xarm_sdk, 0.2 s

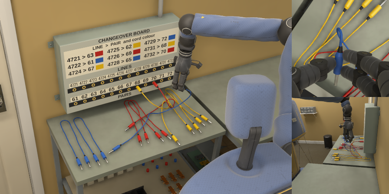R 850 -341 167, 4 2 -100, -59 81 0, 7, tips 0 -18 176, 15 12 177, -15 11 178. Base. Camera -484 616 1312, 69 -40 -60, -48 -88 3
arm.set_servo_cartesian([850.0, -340.8, 167.3, -179.8, 2.3, -144.0])
arm.set_gripper_position(42)
arm.move_thumb(0.0, -18.4, 175.8)
arm.move_index(15.2, 12.4, 177.1)
arm.move_middle(-15.2, 10.7, 178.0)
base.move(0.0, 0.0, 0.0)

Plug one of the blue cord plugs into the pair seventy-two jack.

arm.set_servo_cartesian([872.5, -347.4, 158.9, -179.8, 3.1, -162.0])
arm.set_gripper_position(0)
arm.move_thumb(0.0, -5.2, 170.7)
arm.move_index(15.2, 3.0, 173.3)
arm.move_middle(-15.2, 0.8, 174.0)
